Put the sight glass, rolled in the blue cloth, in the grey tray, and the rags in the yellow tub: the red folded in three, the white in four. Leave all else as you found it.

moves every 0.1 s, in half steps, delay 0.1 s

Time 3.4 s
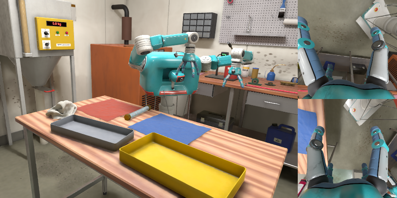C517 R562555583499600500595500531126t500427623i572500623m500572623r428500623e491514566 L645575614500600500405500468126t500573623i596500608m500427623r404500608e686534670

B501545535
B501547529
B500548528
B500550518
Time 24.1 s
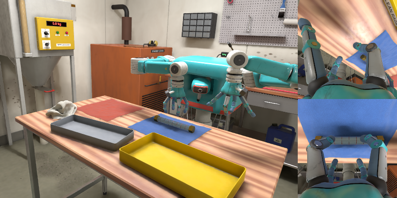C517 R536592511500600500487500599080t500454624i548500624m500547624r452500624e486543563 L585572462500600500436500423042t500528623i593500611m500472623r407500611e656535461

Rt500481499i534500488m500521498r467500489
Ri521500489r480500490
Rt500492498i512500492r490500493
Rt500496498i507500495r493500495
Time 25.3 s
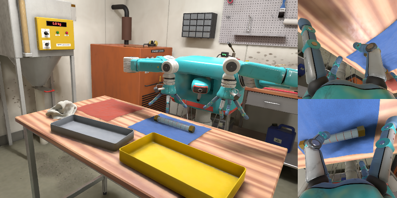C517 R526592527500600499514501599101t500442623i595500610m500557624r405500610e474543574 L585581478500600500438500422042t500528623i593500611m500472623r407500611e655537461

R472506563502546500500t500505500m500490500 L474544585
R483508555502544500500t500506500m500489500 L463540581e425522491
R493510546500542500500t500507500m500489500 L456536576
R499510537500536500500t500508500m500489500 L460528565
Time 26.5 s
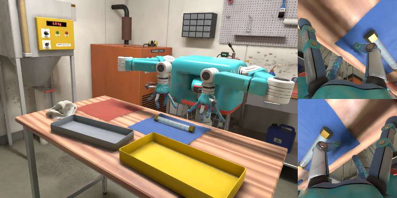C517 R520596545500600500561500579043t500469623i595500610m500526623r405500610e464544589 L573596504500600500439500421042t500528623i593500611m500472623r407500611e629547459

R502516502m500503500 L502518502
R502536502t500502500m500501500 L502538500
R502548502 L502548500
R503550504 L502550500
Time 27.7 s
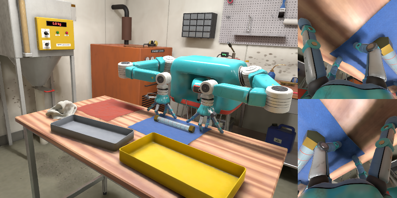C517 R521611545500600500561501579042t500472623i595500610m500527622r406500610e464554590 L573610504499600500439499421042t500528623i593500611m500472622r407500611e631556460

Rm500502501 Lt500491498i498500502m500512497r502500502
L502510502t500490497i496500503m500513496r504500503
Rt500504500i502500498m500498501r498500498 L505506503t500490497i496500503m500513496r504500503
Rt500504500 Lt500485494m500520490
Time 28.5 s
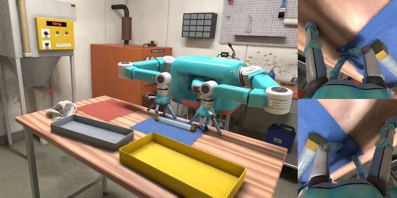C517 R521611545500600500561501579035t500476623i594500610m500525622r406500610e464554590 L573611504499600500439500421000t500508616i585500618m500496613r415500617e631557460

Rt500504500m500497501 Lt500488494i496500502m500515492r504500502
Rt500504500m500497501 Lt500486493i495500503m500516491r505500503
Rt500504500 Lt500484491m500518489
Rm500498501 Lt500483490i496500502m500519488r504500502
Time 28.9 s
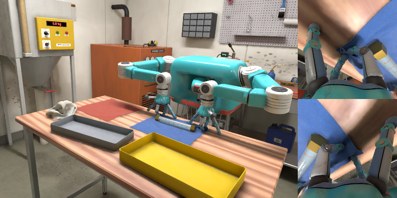C517 R521611545500600499561501579026t500481623i594500610m500520622r406500610e464554590 L573611504499600500439499421000t500509619i580500620m500497615r419500620e631557460

Rt500503500m500498501 Lt500482490i498500501m500520487
Rt500503500m500498501 Lt500481489m500521486
Rt500503501m500498502 Lt500481488i499500500m500521485r502500501
Rt500503501m500498502 Lt500481487m500523483r502500501
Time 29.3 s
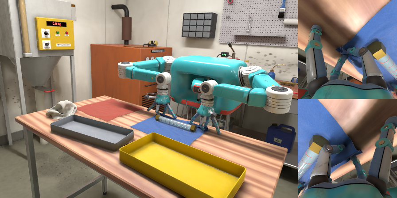C517 R521611545500600499561501579019t500484622i594500610m500517622r406500610e464554590 L573610504499600500439499421000t500507621i578500621m500496618r422500621e631556460

Rt500503501m500498501 Li498500500
Rt500504500m500497501 Li498500501
Rm500497501
Rt500498500m500497501
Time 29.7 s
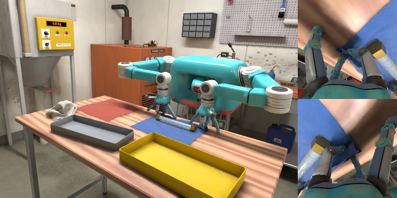C517 R521611545500600499561501579012t500488623i594500610m500514622r406500610e464554590 L573610504499600500439499421000t500507621i576500621m500495618r423500622e631556460

Rm500497501
Rt500497501m500497501
hold
Rm500498501
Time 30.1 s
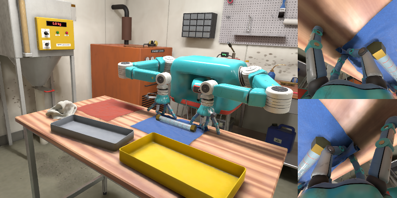C517 R521611545500600499561501579005t500488622i595500610m500507622r406500610e464554590 L573610504499600500439499421000t500507621i576500622m500495618r423500622e631556460

Rm500498501
hold
Rm500498501
Rm500497503
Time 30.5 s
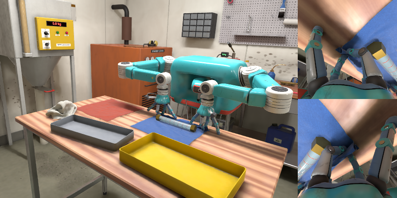C517 R521611545500600499561501579001t500488622i595500610m500503621r405500610e464554590 L573610504499600500439499421000t500507621i576500622m500495618r423500622e631556460

Rm500497504
Rt500499501m500498503
Rt500511495i500500499m500490491r500500499
Rt500521488i498500502m500479478r502500502
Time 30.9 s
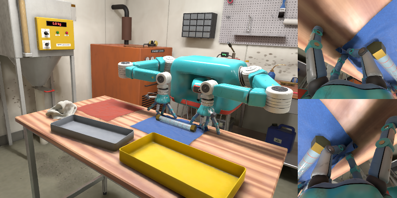C517 R521611545500600499561501580000t500485624i595500610m500498624r405500610e464554590 L573610504499600500439499421000t500507621i576500622m500495618r423500622e631556460

Rt500527482i495500504m500472468r505500504
Rt500524484i495500504m500471470r505500504
Ri494500504m500470471r505500504
Ri495500504r505500503
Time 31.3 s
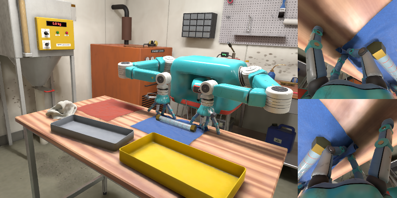C517 R521611545500600499561501579000t500489622i590500614m500501622r410500614e464554590 L573610504499600500439499421000t500507621i576500622m500495618r423500622e631556460

Ri495500503r504500503
Ri495500503
R498506502r504500502 L500504500
R498492500i496500502r502500501 L500490500
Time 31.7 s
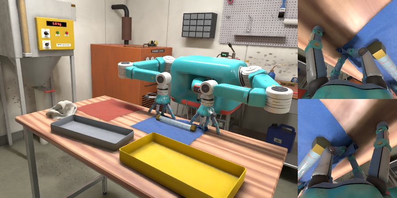C517 R521611545500600499561501579000t500489622i583500618m500501622r414500617e464554590 L573610504499600500439499421000t500507621i576500622m500495618r423500622e631556460

R498476498i496500502 L499474496
R495460495i496500502r503500502 L494460493t500481486
R492454489i496500502r504500502 L492454489m500523481
R481454477504500497500 L483456479504500497500
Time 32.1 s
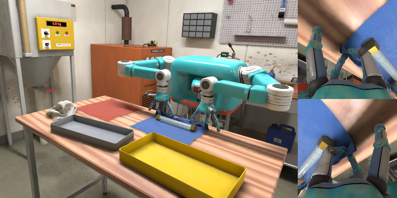C517 R520606544500600500561500579000t500489622i579500620m500501623r417500619e464551589 L572605503500600500439500421000t500507621i575500622m500495619r424500622e630554460

R475460466507500494500i497500501r502500501 L475462468507500494500
R469470457511500492500r502500501 L469472459511500492500
R464480454516500489500r503500501 L467482456514500487500
R464494452521500483500r502500501 L464496454521500483500
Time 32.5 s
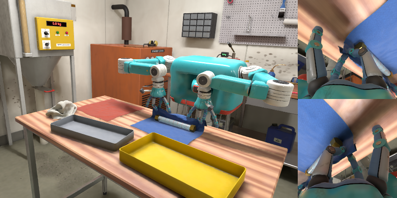C517 R514598536505600506561492579000t500490622i576500622m500502623r421500620e464547588 L567598496505600506439508421000t500507621i575500622m500495619r424500622e629549459

R464508452525500481500r502500501 L464508454525500481500
R469520457523500481500r502500501 L472520461525500481500
R472530465521500483500 L477528468521500483500
R481534475516500489500 L483534477516500489500
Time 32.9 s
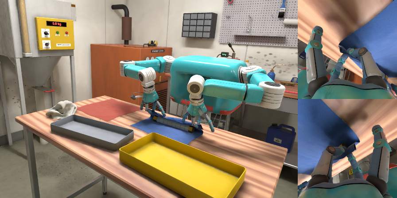C517 R507601527518595523558470576000t500490622i576500622m500502623r423500622e468550582 L560601487519595524442530425000t500507621i575500622m500495619r424500622e622552461

R486532482513500491500t500521486m500470472 L488530482511500492500m500523482
R492518491t500513491i505500498m500481482r495500497 L494518491505500495500t500490492i505500497m500514490r495500497
R498506498t500496498i512500494m500505496r488500493 Lt500506499i512500494m500494500r486500492
R500500502500500500500t500484501i516500491m500523500r481500487 Lt500519502i515500491m500479504r485500491
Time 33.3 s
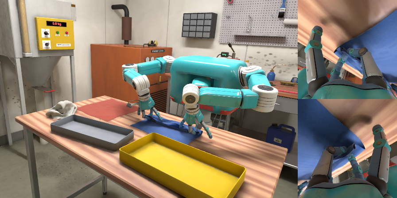C517 R504607524524592531556461573000t500490621i578500621m500502622r422500621e472555577 L557606484524592531444539427000t500508621i577500621m500496618r422500621e617556463

Rt500481503m500527502 Lt500520502i513500491m500474505r488500492
Rt500485503i508500494m500525503r490500492 Lr494500495
Rt500494501i506500495m500512501r496500497 Lt500506501i505500496m500490502r496500497
Rt500499500i505500496r498500499 Li505500496m500497501
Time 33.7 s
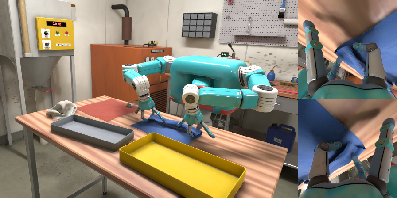C517 R504607524524592531556461573041t500472623i592500612m500527623r405500609e473555577 L558606484524592531444539427041t500528623i589500615m500473623r409500613e617556463

Rm500500501r499500499 Lr497500498
Lt500499500m500501500r497500497
Rm500499500 Li503500497r497500497
Li503500497r497500497
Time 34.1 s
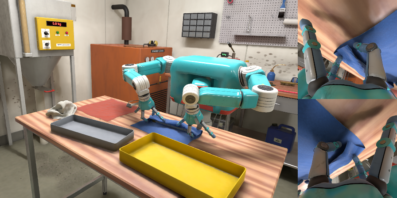C517 R504607524524592531556461573043t500472623i596500609m500528624r406500610e473555577 L558606484524592531444539427043t500528623i592500612m500472623r407500611e617556463

Rr498500498
R500496500r498500498 L500496498i506500495
R492488489495500503500r498500498 L491488487496500503500
R483478477489500508500r498500498 L481480477491500508500
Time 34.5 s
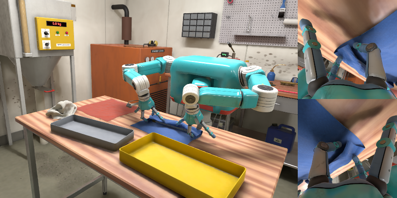C517 R504607523524592531556461573042t500472623i596500609m500527623r408500612e473555577 L557606483524592530444539427042t500528623i593500611m500472623r404500609e617556463

R475464468484500513500r498500498 L476466470482500514500i502500498
R475454466477500517500r498500498e495458503 L473454467477500517500
R468454464472500522500r498500498 L468454462472500522500
R464462464470502522500 L461462461470500524500
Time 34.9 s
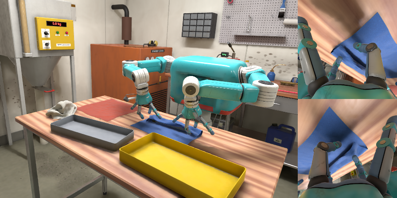C517 R498599516513598517559478578042t500472623i596500609m500527623r409500613e472549576 L551599476514598517440522423042t500528623i596500609m500472623r404500609e616551462

R467478468475502519500r496500497 L462476465473500520500
R472492475480500514500 L468490474480500514500
R483498487489500508500 L483498485489500508500
R495498497r497500497
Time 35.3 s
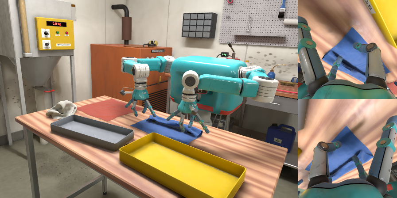C517 R492596509502600502561498579042t500472623i596500609m500527623r408500612e471544578 L544595469501600501439502421042t500528623i596500608m500472623r404500608e616547462

Rr497500497
hold
Rr498500498
hold
R502508502 L500508500
R503528504r498500498 L500528500
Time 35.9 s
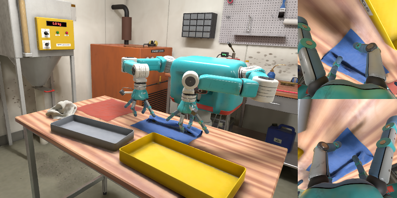C517 R491596509500600500561500579042t500472623i596500609m500527623r408500612e471544578 L543595468500600500439500421042t500528623i596500608m500472623r404500608e616547462

R503544505 L498544500
R503550505r498500498 L498550498
R503544504r498500498 L498544500
R500534502 L500534500
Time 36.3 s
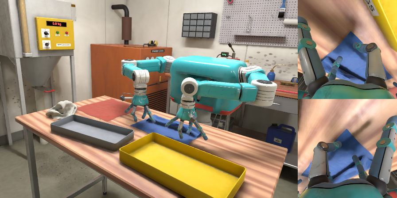C517 R491605509500600500561499579042t500472623i596500609m500527623r409500613e471549579 L543604468500600500439500421042t500528623i596500608m500472623r404500608e615551463

R500524502r497500497 L500524500
R500520502 L502522502
R502516502 L502516502
hold
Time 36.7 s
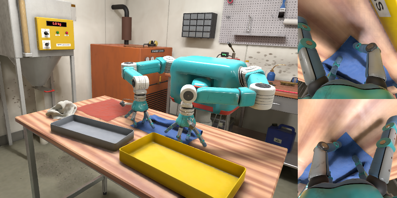C517 R491611510500600500561500579042t500472623i596500609m500527623r410500614e471553579 L543610467500600500439500421041t500527623i596500608m500472623r404500608e615554463

Rm500501501
R500508500 Lm500499501
Rr494500494
Rt500507498i499500500m500491497r495500495 Lt500496501m500504501
Rt500515494i497500502m500479491r497500498
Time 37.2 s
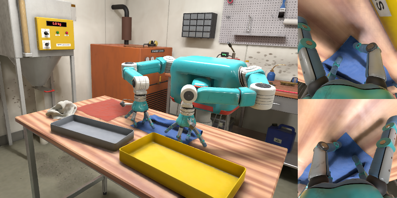C517 R491611510500600500561500579041t500472623i596500609m500527622r409500613e471553579 L543610468499600499439499421041t500527623i596500608m500473623r404500608e615555463

Rt500523489i495500504m500469483r501500501 Lt500496500
Rt500519490i495500504m500473484r503500502 Lt500501500m500505500
Rt500513494i496500503m500483491r505500504
Rt500488508i508500493m500514511r494500495 Lm500504500
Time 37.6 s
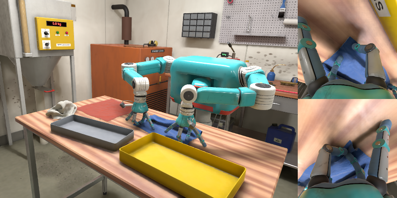C517 R491612510500600500561500579000t500491615i588500616m500503612r411500614e471553579 L542610468499600499439499421035t500525623i596500608m500476623r404500608e615554463

Rt500497503i507500494m500502505r496500496 L502512502m500504501
Rt500509496i505500496m500489495r498500498
Rt500518491i499500501m500475483r504500503 Lm500504501
Rt500517492i497500502r505500504 Lt500496499m500505498
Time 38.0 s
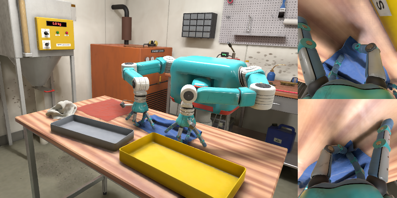C517 R491612510500600500561500579000t500491617i590500614m500504616r408500612e471553579 L543610468500600499439499421032t500525622i596500608m500480623r404500608e615555463

Rt500516492i497500502m500478484r505500504 Lt500486495i496500503m500518491r503500503
Rt500516491i497500502m500476483r506500504 Lt500478490i495500504m500528482r505500504
Ri496500503m500475481r506500504 Lt500480489i495500504m500527481r505500504
Rt500516489i495500503r505500503 Lt500488494i495500504m500517489r505500504
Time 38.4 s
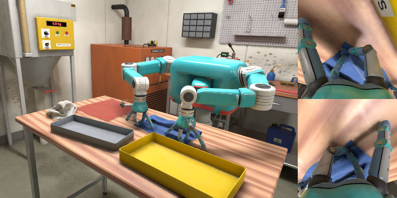C517 R491612509500600500561500579000t500494619i586500616m500505619r414500617e471553579 L543611467500600500439500421000t500510616i593500611m500497614r407500611e615555463

Ri497500502m500474479r505500503 Li495500504r505500504
Ri499500500 Lt500489495i494500504r505500504
Ri499500500 Lt500487493i494500504m500516489r506500504
Rr502500501 Lt500486492i494500504m500517488r506500504
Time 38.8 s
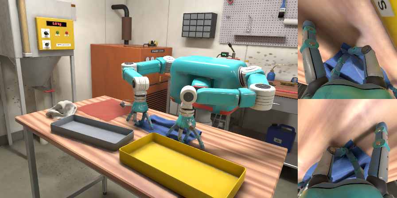C517 R491612509500600500561500579000t500494619i583500619m500505620r419500620e471553579 L543611467500600500439499421000t500511618i588500615m500498615r412500615e615555463

Ri496500502 Lt500484492i494500503m500518488r506500504
Ri495500502 Li494500503m500519487r506500503
Rr501500500 Lt500483490i494500503m500520486r504500502
R500500502i496500502 L503504504t500482490i495500503m500521485
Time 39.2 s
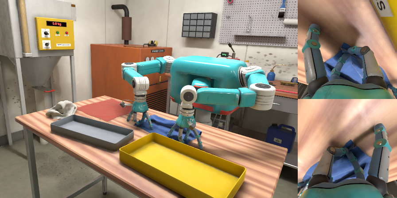C517 R491612509500600500561500579000t500494619i578500621m500505620r421500621e471553579 L543610467500600499439499421000t500510620i580500620m500498616r420500620e615555463

R503488504r502500501 L503492504t500481489m500522484r503500501
R503472505r503500501 L505478505t500481488m500522483
R508458509 L508460511t500480487m500523481r503500501
R514450518m500474478e492468510 L514450518t500480486m500524480r502500501
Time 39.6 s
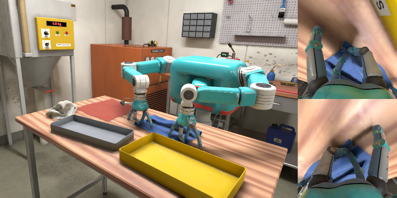C517 R492608510500600500561499579000t500494620i576500622m500505620r424500621e470552579 L543608468500600500439500421000t500510622i576500622m500498619r423500621e615554463

R517448525498500502500t500517488 L519448525
R523450532 L522448530498500502500
R528452539496500503500 L530450537496500503500
R535454544493500506500 L533456544493500506500
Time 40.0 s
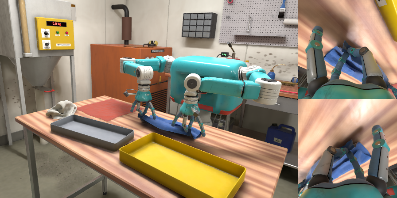C517 R496598515499600499561501579000t500494620i575500622m500505620r425500622e468546582 L547597473499600499439498421000t500510622i576500622m500498619r424500622e618549462

R539468549489500508500 L539468549491500506500
R541486553489500508500 L541484553489500508500
R539502553489500508500 L542502555489500508500
R539514551489500508500 L539514551489500508500
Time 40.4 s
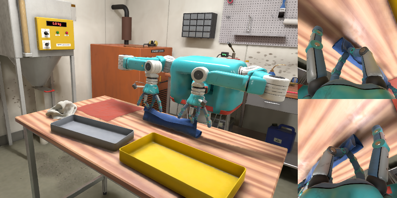C517 R504593526493599492561511579000t500494620i575500622m500505620r425500622e465542588 L555592484493599492439489421000t500510622i576500622m500498619r424500622e625545460

R536526546489500508500 L535524544489500508500
R530534539489500508500 L530532539489500508500e510510498
R525538534489500508500 L528538535489500508500
R523538532489500508500 L525538534489500508500
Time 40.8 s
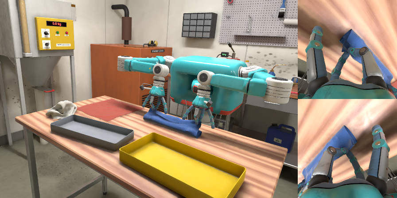C517 R511599535487598483560521577000t500494620i575500622m500505620r425500622e463544591 L562598493487598483440479423000t500510622i576500622m500498619r424500622e628547460

R522534530491500506500 L523534532491500508500
R521528524491500506500t500516489 L520528527491500506500
R513516516t500508494i505500497m500484487r494500497 L511516516495500503500t500488491i505500497m500514488r495500497
R505504505t500492501i512500494m500505499r488500494 Lt500505499i512500494m500492500r487500493
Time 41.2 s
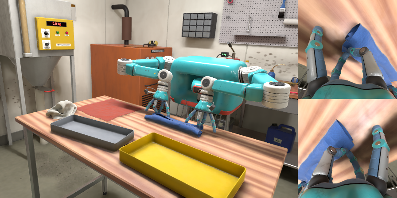C517 R515606540482596477559529576000t500494620i576500622m500505620r425500622e463549590 L566606499482596477442471424000t500510622i576500622m500498619r424500622e628551460

Rt500480503i515500491m500520502r484500491 Lt500516502i518500488m500476504r484500491
Rt500478504i513500491m500525504r487500491 Lt500519502m500473505
Rt500484503m500520504r491500493 Lt500514502i508500493r491500493
Rt500494501i505500496m500510502 Li506500495m500490501r494500495
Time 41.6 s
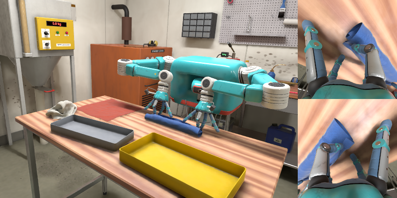C517 R515607540482596477559529576027t500478622i589500615m500518622r410500614e463550590 L567606499482596477442471424027t500522623i589500614m500482622r410500614e627552460

Rr494500494 Lt500501500m500497500r495500496
R500498502m500501500 Li505500496
hold
Ri503500497r497500497 Li503500497
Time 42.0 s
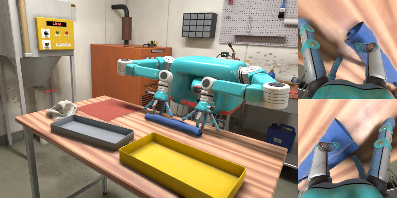C517 R515607540482596477559529576043t500472623i592500612m500528623r407500611e463550590 L567606499482596477442471424043t500528623i594500610m500472623r404500609e627552460

Ri503500497r497500497
hold
R503496504i506500495 L503496504502500500500i503500498
R511488512509500494500 L511488512509500494500
R517476521518500486500 L516476519516500487500i502500498
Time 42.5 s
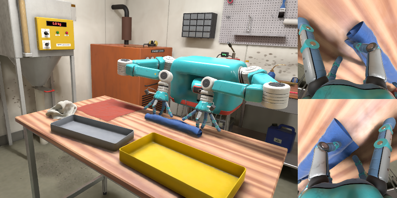C517 R516607541483596478559528576043t500472623i593500611m500528623r407500612e463550590 L567606499483596478441472424042t500528623i595500610m500472623r404500609e627552460

R509452513523500483500i502500498 L510454510521500481500
R502432498525502481500 L501432496525500481500
R504430479521510481500 L502422471523500483500
R511442465518520486500 L510426447518502486500
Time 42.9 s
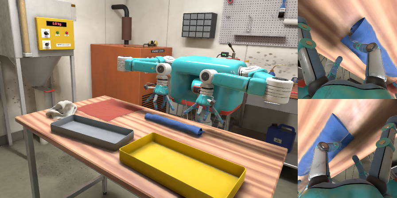C517 R517596542495600494562508578043t500472623i595500610m500528623r407500612e463544591 L569595500495600494439492421042t500528623i596500608m500472623r404500609e628547459

R523462452511530492500i502500498e529478453 L521440424511502492500
R534478444504538497500e536482446 L531450410
R537488441500542500500 L538456405500502500500
R537490441498542500500 L538456405
